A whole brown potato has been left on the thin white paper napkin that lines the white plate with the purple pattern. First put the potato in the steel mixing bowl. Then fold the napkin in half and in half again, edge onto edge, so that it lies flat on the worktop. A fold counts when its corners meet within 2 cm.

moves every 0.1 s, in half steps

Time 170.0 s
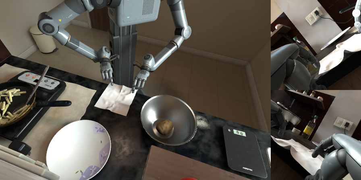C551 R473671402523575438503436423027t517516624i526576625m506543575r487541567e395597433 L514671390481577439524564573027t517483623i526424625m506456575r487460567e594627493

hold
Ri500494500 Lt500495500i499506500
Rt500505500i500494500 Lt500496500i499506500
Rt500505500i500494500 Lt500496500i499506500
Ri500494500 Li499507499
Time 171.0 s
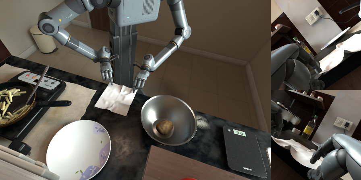C551 R473671402523575438503436423004t517531624i524558626m506543575r487541567e395597433 L514671390481577439524564573007t517472624i525441625m506456575r487460567e594627493

Rt500505500i500493500 Lt500495500
Rt500506500i500495499 Lt500495500i500506500
Rt500506500 Lt500495500i500506499
Rt500506499i500498499 Lt500495500i500506499
R499500503t500507499i500497499 Lt500495500i500505499
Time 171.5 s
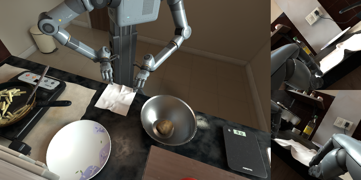C551 R473671402523575438503436423000t517536624i524549625m506543575r487541567e395597433 L514671390481577439524564573000t517465624i524449625m506456575r487460567e594627493

Rt500508499i500499500 Lt500495500i500504499
Rt501506498i500495498m500500499r500500499 Lt500494500
Rt501509497i499492497m500500497r500500497 Lt500493500
Ri499490496 Lt500492499i500502499
Rm500500497r500500497 Lt501494498i500505498
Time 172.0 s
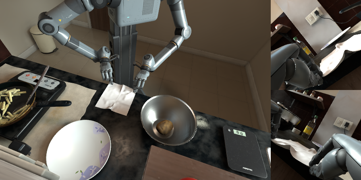C551 R473671402523575438503436423000t516538624i524550625m506543573r487541565e395597433 L514671390481577439524564573000t516462625i524449625m506456575r487460567e594627493

Rm500500497r500500497 Lt501490496i499510496m500500497r500500498
Rm500500497r500500497 Lr500500497
Rm500500497r500500497 Lt502489497m500500497
R498492497504500500500m500500497r500500497 L500492496504500500500m500500497r500500497
R494478490513502502500m500500497r500501498 L500476488512500497500m500500497r500500497
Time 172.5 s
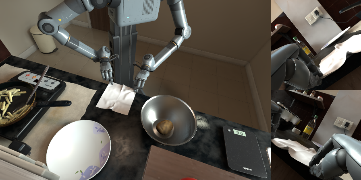C551 R473670402523576439503437422000t515539624i524550625m506544568r487541560e394596433 L514671390481578440524563574000t514462624i523453624m506456571r487460564e593627493

R493468484520504502500m500501498r500501498e487448475 L500466481518500494500m500500497
R493466481526504501500 L497464479524500493500m500500497r500500497
R492466475529504501500 L494466474527498491500m500500497r500499498
R491462468532504499500 L492464467532500491500
R492464470531504500500 L492466470532500491500r500499499
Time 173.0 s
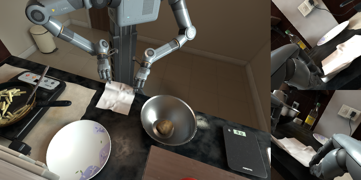C551 R471661397521589459500458409000t515539624i524550625m506544566r487542559e391577426 L513662383487590459527543586000t514461624i523453624m506456567r487459560e597620478

R494472478523502500500 L492474479525500492500r500499499
R497482488514502501500 L497484490516500495500
R498492497 L499492498
L500498500502500499500
hold
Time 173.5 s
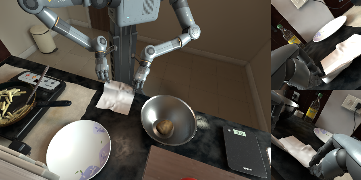C551 R470657394520593470499470405000t515539624i524550625m506544566r487542559e392566423 L512658381491595471529531591000t514461624i523453624m506456566r487458559e598614469

L500500500
hold
hold
hold
R496494486509502499500 L497496490506500499500
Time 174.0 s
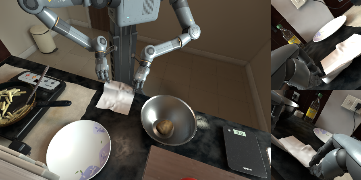C551 R470658394520594471499470404000t515539624i524550625m506544566r487542559e392566423 L512658381491595471529530591000t514461624i523453624m506456566r487458559e598614469

R492490470518502499500 L491490477514500496500e491472454
R486488457523504500500 L488486468519500493500
R482486450526506501500 L486484464525500492500
R483486447530506499500 L485486463527500491500
R482490446532506499500e526424494 L484488458525500492500
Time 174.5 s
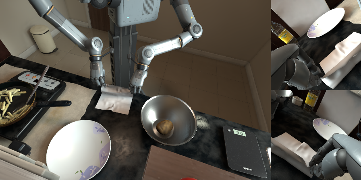C551 R466654382520598493494494400000t515539624i524550625m506544566r487542559e396547420 L509655372498600492530509595000t514461624i523453624m506456566r487458559e592605454

R482498443534506498500 L483492452525500492500
R483506440534508498500 L482500443524500493500
R488504444527508498500 L483504445518500494500
R491506461520506498500 L487508454514500496500
R495504480511502498500 L494504474508500498500
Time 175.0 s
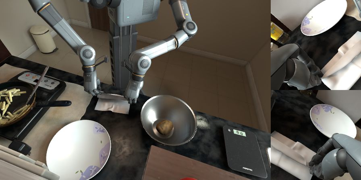C551 R462656370523596516489519403000t515539624i524550625m506544566r487542559e399541419 L505656359503599510530489595000t514461624i523453624m506456566r487458559e578597440

L499500491
hold
L501500502
hold
R499502498
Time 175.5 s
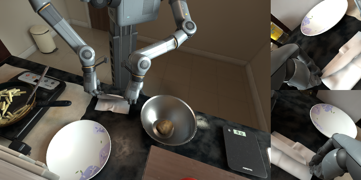C551 R462656370522596517489520403000t515539624i524550625m506544566r487542559e398542419 L505656359503599510530489595000t514461624i523453624m506456566r487458559e576596440

R495508487503502501500 L496510493
R489516469506502499500 L493522484
R485524460509502499500 L489530478
R484528458509504499500 L491530477
R488530465509502499500 L492528479
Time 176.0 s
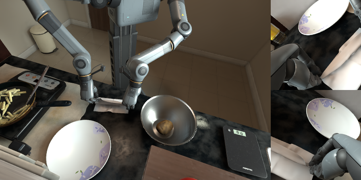C551 R459661361524594523487526404000t515539624i524550625m506544566r487542559e396551418 L503662354504599510530489595000t514461624i523453624m506456566r487458559e570597439

R492528475 L494526482
R498524480503500501500 L498524485e477496493
R499524482504500500500 L499522487e482492492
R499518487 L501514490e487494494
hold
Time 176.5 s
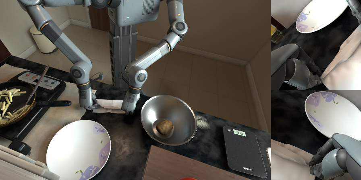C551 R458667357524593526488530405000t515539624i524550625m506544566r487542559e395562417 L502667350504599510530489595000t514461624i523453624m506456566r487458559e564596437

hold
L499498503
hold
hold
hold
